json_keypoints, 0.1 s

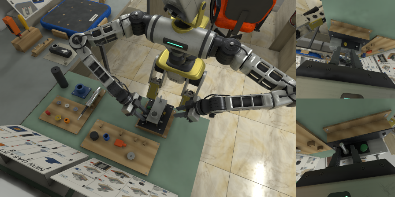R 358 -29 829, -6 68 -73, -100 -8 1, 31. L 295 120 885, 5 -68 -74, 100 8 0, 30. Base. Camera 766 188 1665, -51 -25 -83, -45 89 1
{"right": {"points": [365.2, -110.6, 916.6, 383.6, -26.7, 829.0, 333.2, -30.6, 829.3]}, "left": {"points": [288.8, 200.7, 973.4, 320.1, 121.6, 885.1, 269.9, 117.6, 885.2]}, "base": [0.0, 0.0, 0.000]}

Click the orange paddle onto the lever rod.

{"right": {"points": [365.7, -112.8, 925.6, 384.0, -28.9, 838.0, 333.6, -32.9, 838.3]}, "left": {"points": [288.7, 200.8, 973.3, 320.1, 121.6, 885.1, 269.9, 117.6, 885.2]}, "base": [-0.2, 0.0, 0.000]}
